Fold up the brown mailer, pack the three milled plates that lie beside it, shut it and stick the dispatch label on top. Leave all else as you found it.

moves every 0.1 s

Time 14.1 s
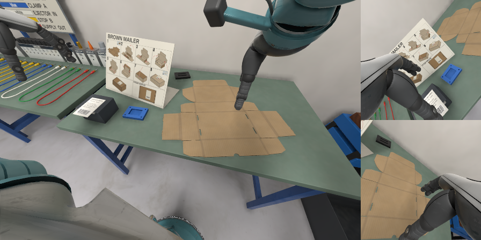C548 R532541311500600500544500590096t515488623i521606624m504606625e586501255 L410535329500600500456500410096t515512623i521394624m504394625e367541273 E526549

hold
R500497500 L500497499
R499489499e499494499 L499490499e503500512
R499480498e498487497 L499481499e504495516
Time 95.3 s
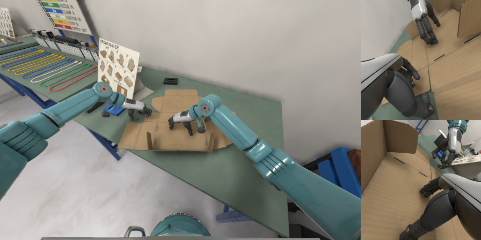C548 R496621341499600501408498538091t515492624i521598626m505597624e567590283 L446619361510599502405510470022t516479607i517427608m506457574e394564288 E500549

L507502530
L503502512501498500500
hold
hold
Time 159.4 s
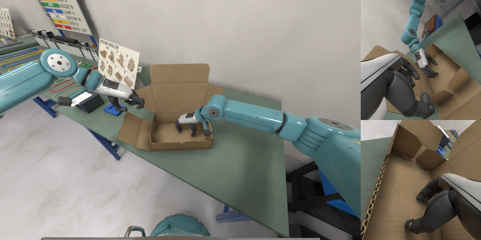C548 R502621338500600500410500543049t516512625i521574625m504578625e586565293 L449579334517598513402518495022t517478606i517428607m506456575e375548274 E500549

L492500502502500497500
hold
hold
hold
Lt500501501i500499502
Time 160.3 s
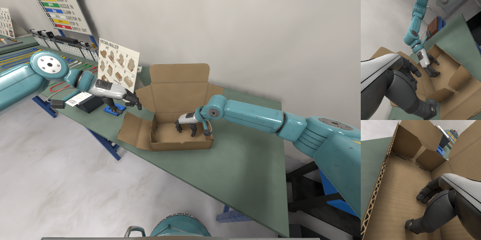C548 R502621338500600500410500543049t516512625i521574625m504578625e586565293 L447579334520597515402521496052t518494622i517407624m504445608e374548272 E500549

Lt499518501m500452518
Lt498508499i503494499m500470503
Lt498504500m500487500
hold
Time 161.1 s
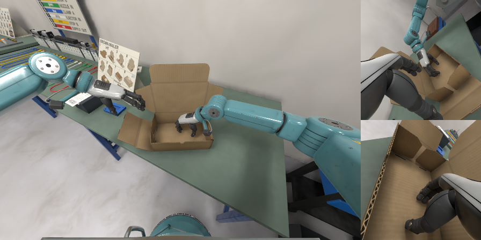C548 R502621337500600500410500543049t516512625i521574625m504578625e586565293 L444580334521597515402522496096t515510624i521400625m504397625e373549271 E500549

L461514501501500497500t500488501i500515501m500512500
L456516501501500497500t500487500i500512500m500513500
L456516502501500498500t500488500i500506500m500513500
L457515502501499498500t500490500i500505500m500510500
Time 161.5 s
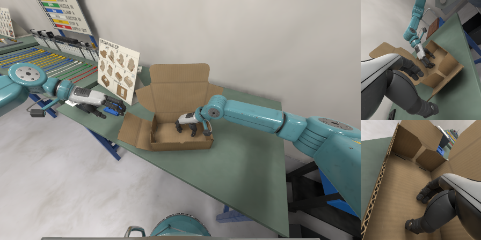C548 R502621338500600500410500543049t516512625i521574625m504578625e586565293 L426585334525595517403526496065t515494624i521414625m504414625e368550263 E500549

L461520501503499499500t500495500i500504500m500505500
L470530500506499502500t500497500i500503500m500501500e493500484
L481539500507498505500t500487499i499509499m500504499e495502487
L490543500506498505500t500499500i500501500m500501500e498506492
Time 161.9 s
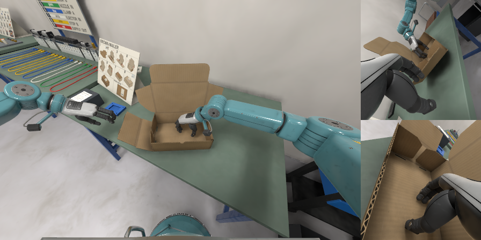C548 R502621338500600500410500543049t516512625i521574625m504578625e586565293 L415599334521594525403523496049t515484624i521422625m504418625e366551256 E500549

L497544500504499503500i500498500e501511497
L505543501502499500500e504515503
L517533502501500495500t500502500e505515505
L529514503500500489500
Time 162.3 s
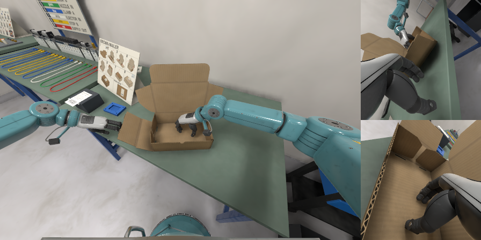C548 R502621337500600500410500543049t516512625i521574625m504578625e586565293 L420613333525593528404527496056t515489624i521418625m504418625e367556256 E500549

L535498504500500485500
L531488503501500483500
L526483502501500482500
L525481503501500482500
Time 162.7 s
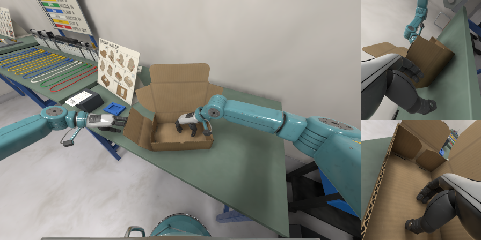C548 R502621338500600500410500543049t516512625i521574625m504578625e586565293 L433607334547583529413550496056t515489624i521418625m504418625e369561257 E500549

L528481503500500484500e507517500
L533481503500500488500e509519501
L537484503500500492500e509514505
L538490504500500495500e508509508
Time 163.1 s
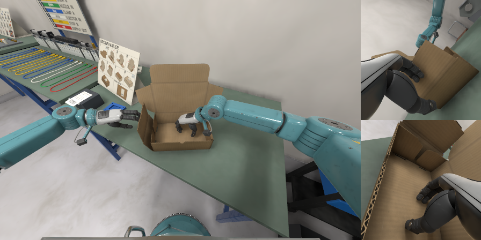C548 R502621338500600500410500543049t516512625i521574625m504578625e586565293 L448599335559575530422563496056t515489624i521418625m504418625e372568259 E500549

L536497504500500497500
L534502503
L530507503
L526512502
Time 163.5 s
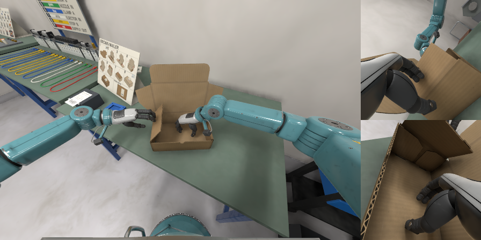C548 R503621338500600500410500543049t516512625i521574625m504578625e586565293 L461600336561574530423564496055t515489624i521420625m504418625e376572263 E500549

L522513502
L518514502i500497501
L512512502
L506508502
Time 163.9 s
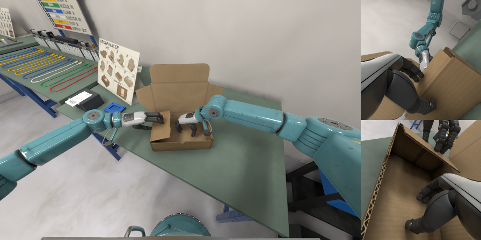C548 R502621338500600500410500543049t516512625i521574625m504578625e586565293 L468604336561574530424564497057t515489624i521416626m504418625e380576266 E500549

Li501500500
hold
Li501501500
L500502502500500501500m500502500
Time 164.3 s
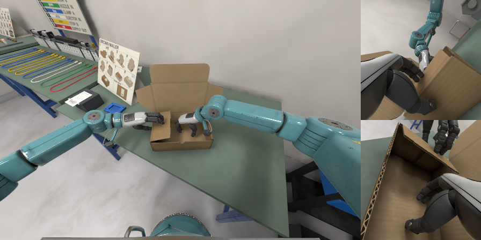C548 R502621338500600500410500543049t516512625i521574625m504578625e586565293 L468605336561574530423564497057t515489624i521416626m504418625e381576266 E500549

L500504501500500507500i500507500m500508500e496488506
L500507501500499514500i500511500m500512500e493478511
L501507502500499517500i500499500m500512500e494474514
L501507502500499518500t500492500i500501500m500499500
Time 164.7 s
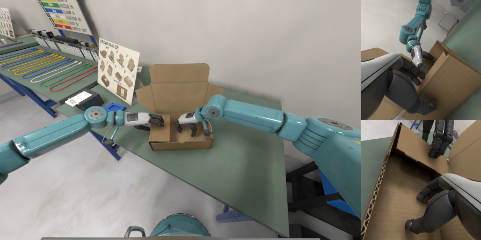C548 R502621338500600500410500543049t516512625i521574625m504578625e586565293 L468607336545584531413548496050t515488624i521420626m504428625e379569270 E500549

L501507502500500518500
L501508501500500518500
L501508501499500518500
L501508501500500518500
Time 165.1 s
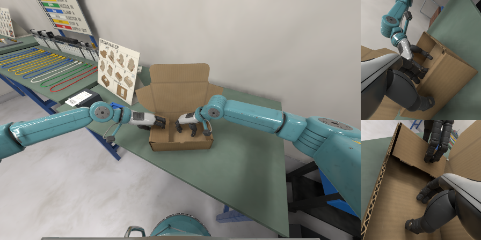C548 R502621338500600500410500543049t516512625i521574625m504578625e586565293 L467609336522592531403525496045t515481624i521420626m504423625e379559276 E500549

L501509501502500518500
L501510501504499518500t500496499i500505499m500503499
L501509500508499515500m500505499
L501508500511499510500t500496500m500504500e503498503
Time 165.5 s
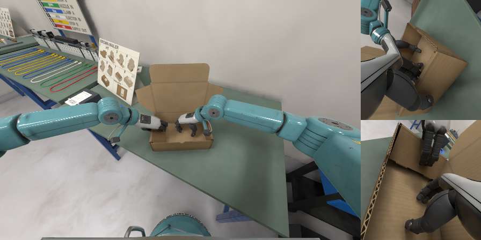C548 R502621338500600500410500543049t516512625i521575625m504578625e586565293 L467612335501592540400503496038t515478624i521423625m504426624e382555281 E500549

L500508500512499505500t500497500i500504500m500503500
L499508500512500502500t500497500i500504500m500503500
L499508500511500501500t500497500i500505500m500503500
L500505501507500501500t500497500m500503500
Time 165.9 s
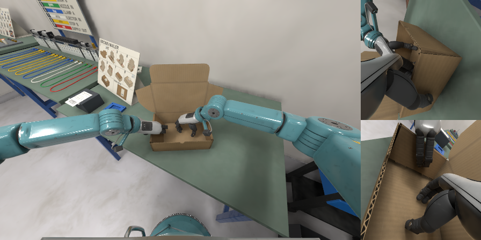C548 R502621338500600500410500543049t516512625i521575625m504578625e586565293 L467615335498584554400500495032t515475624i521426625m504430625e381558279 E500549

Li500504500m500503500
L499502502t500496499i500505500m500503500
R500501502 L500501502t500495499i500506500m500503500
Lt500494499i500506499m500503500
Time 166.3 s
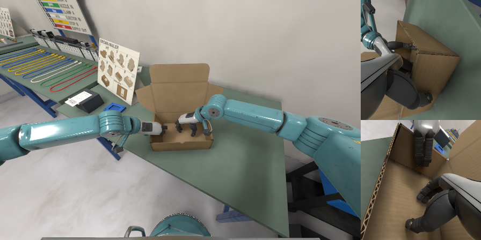C548 R503620337501600499410501543049t516514625i521578625m504579625e586565293 L467615335497583555400500495027t515473624i521429625m504433625e381559278 E500549

Lt501493499i500506499m500504500
Rt499500500 Lt501491498i500506499m500504499
Lt501489498i500507499m500504499
Li500507499m500504499
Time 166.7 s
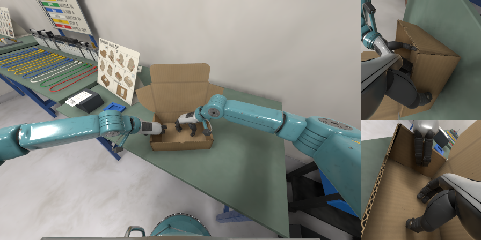C548 R502621338500600500410500543050t515514625i521579626m504579625e586565293 L467615335497583555400500495022t515471624i521433625m504436625e381559278 E500549

Lt501488497i500507498m500504499
Lt501487496i500507498m500505499
Lt501489497i500505499m500504499
Lt500494499i500502500m500502500
L500502499502500500500t500497499i500501500m500501500
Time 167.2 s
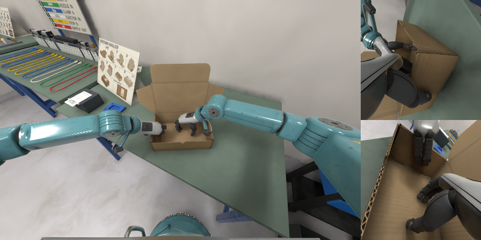C548 R502621338500600500410500543050t515514625i521579626m504579625e586565293 L467615335497583555400500495019t516470624i521435625m504437625e381559278 E500549

L500504499506500500500t500498500i500499500
L500506499509500500500t500499500m500500499
L500507498510500500500t501499500m501500500
L499506499508500500500t501499500
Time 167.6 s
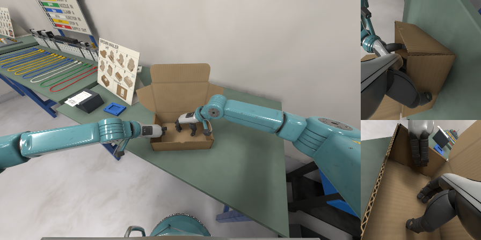C548 R502621338500600500410500543050t515514625i521579626m504579625e586565293 L467616335498577564400500496022t515472624i521433625m504437625e381563275 E500549

Lt501499500
Lt501499500i500499500m499500500
hold
Lt501500500
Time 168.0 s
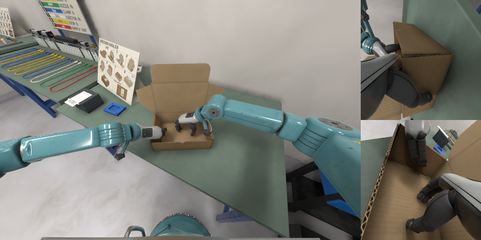C548 R502621338500600500410500543050t515514625i521579626m504579625e586565293 L467616335498574567400501496024t515472624i521431625m504435625e380564274 E500549

Li500501500m500501500
Lt501493498i500504499m500503499
L497501500500500499500t501481494i500513497m501507498
L496500500500500498500t502471489i499520494m501511496
L496500500500499497500t503472489i499520494m501512496
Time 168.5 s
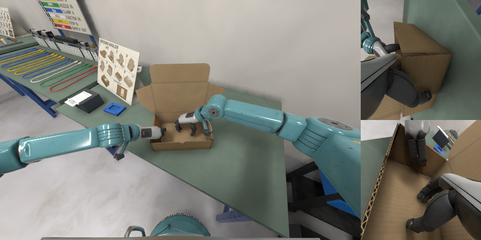C548 R502621338500600500410500543050t515514625i521579626m504580625e586565293 L467616335499574567400502496019t516468623i521433625m504436625e379564273 E500549

L495500500500499497500t503472488i499521493m500512495
L495500501500500497500t503471488m500513495
L496500501500500498500t503471487i499520492
L497500501500500498500t503471487i499520492m501514495
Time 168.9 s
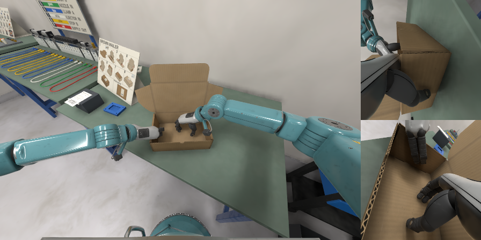C548 R502621338500600500410500543049t515515625i521579626m504580625e586565293 L465616335502574567400506495009t516463622i521439624m504440624e378564271 E500549

L499499500500500497500t503472487i499518493m501513495
L500499500501500497500i499516494m500513495
L500499500501500497500t503473487i499517493m500514494
Lt504472486i500518493
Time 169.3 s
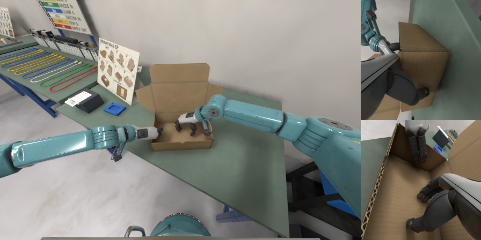C548 R502621338500600500410500543049t515515625i521579626m504580625e586565293 L465616334505574567401510496004t515461622i519443623m504442625e377565270 E500549

Lt505471485i501518492m501515493
hold
hold
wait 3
L500499499
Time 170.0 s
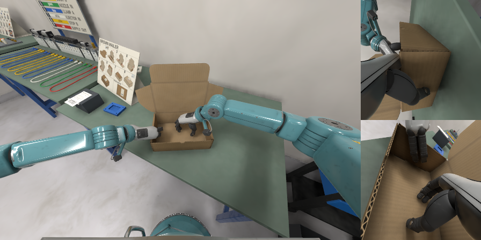C548 R502621338500600500410500543049t515515625i521579626m504580625e586565293 L465616335505574567401511496003t516461622i524444624m504442625e377565269 E500549

L500499498
hold
hold
R501502500
L500502500500500501500t503474488i496514494m501513493
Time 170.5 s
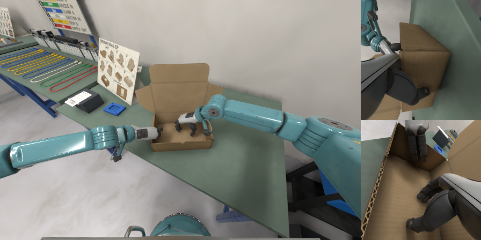C548 R502621337500600500410500543049t515515625i521579626m504580625e586565293 L465616334505574567401510496003t516461622i524444624m504442625e377565269 E500549

L501504500500500503500t503477489i496513494
L501506501499500504500t503479491i497511495m501512494
L502508501499500504500t503480492i499510496
L502511502499499503500t503481492m501510495
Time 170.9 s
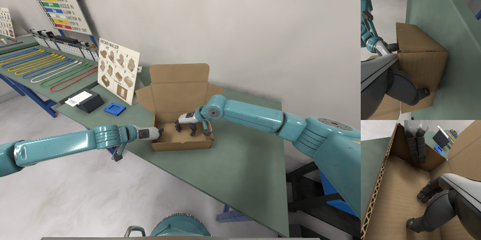C548 R502621338500600500410500543050t514515625i521579626m504580625e586565293 L465617335501574568400505496004t515462623i521444624m504443625e378565271 E500549

L501513501499499503500i500509496
L501515501499500504500t503480492m500507497
L501516501499500504500t503481492
L501516501
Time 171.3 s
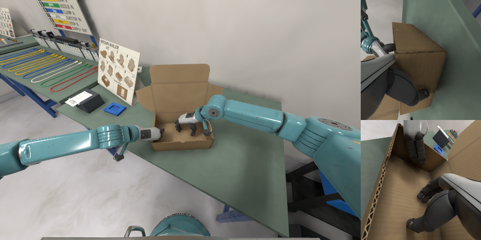C548 R502621338500600500410500543050t514515625i521579626m504580625e586565293 L466618335498574567400502496004t513463623i521444623m504444624e379565273 E500549

L500515502499500502500
hold
hold
L500516501t504485495i499506498m501504498
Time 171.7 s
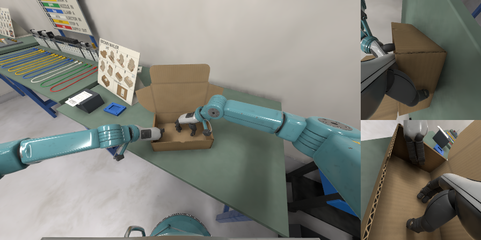C548 R502621338500600500410500543050t514515625i521579626m504580625e586565293 L466618335498574567400501496004t513464623i521445623m504444624e380565273 E500549

L500519501t501495499i500502500m500501500
Lt501500500i500499500m500499500
Lt501499499
Lt501497499i500499500m500499500
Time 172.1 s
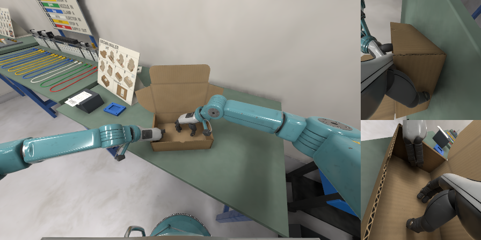C548 R502621338500600500410500543050t514515625i521579626m504580625e586565293 L466619334498576565400501495010t511468623i521444623m504444624e380565274 E500549

Li500501500
Lt502495499i500502500
R500492501 L496508502t502502500i500494501m500491501
R500475501 L496498502t504510500i500485502m500484501
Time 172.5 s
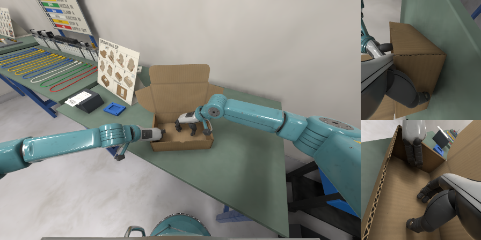C548 R502618337500600500410500543050t514515625i521579626m504580626e586565293 L466619334497577564400500495014t512469623i521442623m504439624e380565274 E500549

R500460501t501499500i500501500 L496483501t504519500i500479502m500480501
R500456500 L498466500t502520500i500478501m500482500
R501456499 L498457498502499500500t500519500i500480500m500482500
R503456499500501500500e505476504 L497455497500498499500t500517500i500481500m500482500
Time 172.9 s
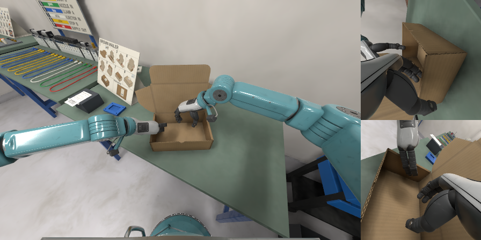C548 R503600337500600500410500543051t515514625i521580626m504580626e588557294 L465605334496575566400500495064t515493624i521414625m504414625e378560273 E500549

R510458496500503500500 L488463498497496499500t500517500i500482500m500482500
R520461492500505500500 L475475500493491498500t500517499i500486500m500482500e487477490
R528464488500507501500 L466485501490487497500t500511499
R532466486501508501500 L463491502488485496500i500495499
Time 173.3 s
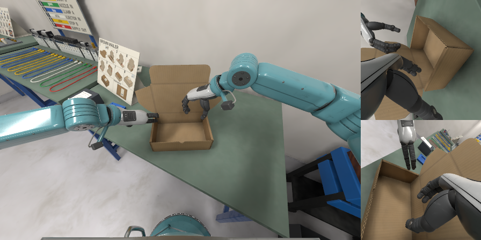C548 R512583333499600501414499551051t515514625i521580626m504580626e596548292 L454595333491582557402502480096t515512623i521397625m504394625e372550269 E500549

R534468485501508501500 L462493502488485496500
R534469486500508501500 L462493503489486497500
R534468486500509501500 L462493505489486497500
R535468485500509501500 L463494508489485497500
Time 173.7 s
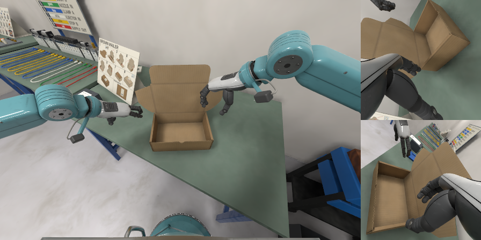C548 R526569327497600503421496561051t515514625i521580626m504580626e608542283 L437592334485591540409502459096t515512623i521395624m504393625e367546262 E500549

R535468485500509501500 L464496513490484497500
R534468486500508501500 L465497521492484496500
R534468486501508501500e520484472 L466500530493483496500
R535468486501509500500 L468503538494483496500
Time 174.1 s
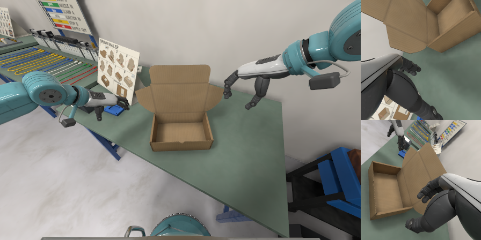C548 R541556321496600505430494571051t515514625i521580626m504580626e618536271 L423592344483595524421501438096t515512623i521395624m504393625e367544261 E500549

R535468486500509501500 L470504542496483496500
R534469486500508501500 L471505544497483496500e512501522
R534468486500508501500 L472506545497484496500
R535467486500509501500 L472505545497484497500
